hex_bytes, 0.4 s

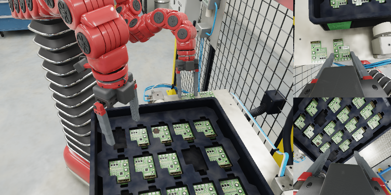R -57 420 390, 9 100 -2, -60 4 -80, 80. L 160 604 740, 7 91 -42, -99 0 -16, 54. Camera 1618, 0 64 77, 100 0 0

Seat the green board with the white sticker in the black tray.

80080180080080080000087680E702800800800734
